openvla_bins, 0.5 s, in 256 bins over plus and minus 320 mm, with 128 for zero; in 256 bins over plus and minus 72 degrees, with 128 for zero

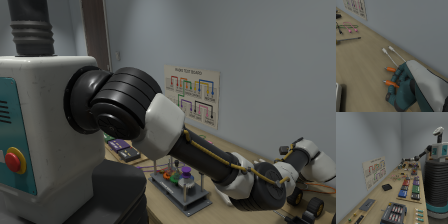R 400 277 853, -44 77 47, 42 -29 86, 0, tips 18 35 106, 19 56 107, 7 43 72, -10 40 64, -21 39 58. Base. Camera 533, -3 -95 -31

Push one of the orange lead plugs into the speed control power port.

128 127 127 128 128 128 1 128 130 127 128 127 127 128 128 126 128 128 126 128 128 127 128 128 128
